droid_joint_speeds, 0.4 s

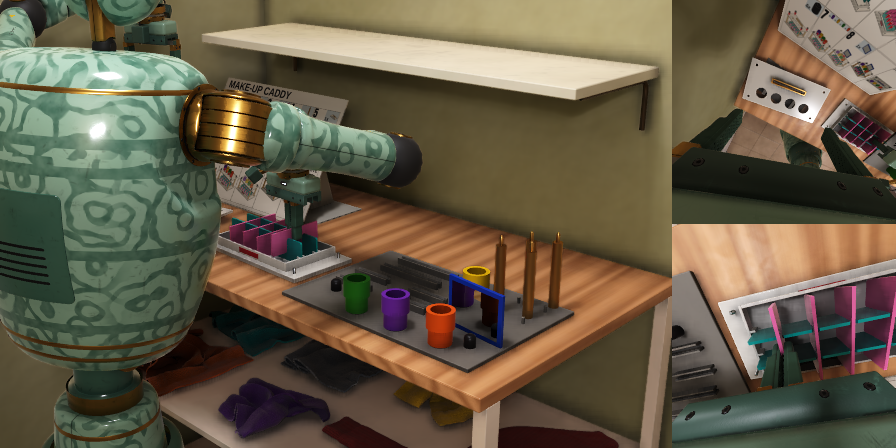R joints 77 32 -82 106 109 -113 -52, 445 -114 63, 0 0 -100, 31 95 0, 3. L joints 123 38 -104 66 151 -124 70, 575 312 320, 0 0 -100, 0 -100 0, 110. Torso joints 317. Base. Camera -1055 -1008 685, 83 44 -33, 47 -88 -1

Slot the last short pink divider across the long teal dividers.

[-0.06, -0.01, -0.01, -0.02, -0.08, 0.04, -0.03, 1.00, 0.00, 0.00, 0.00, 0.00, 0.00, 0.00, 0.00, 0.00, 0.000, 0.000, 0.000, 0.000]
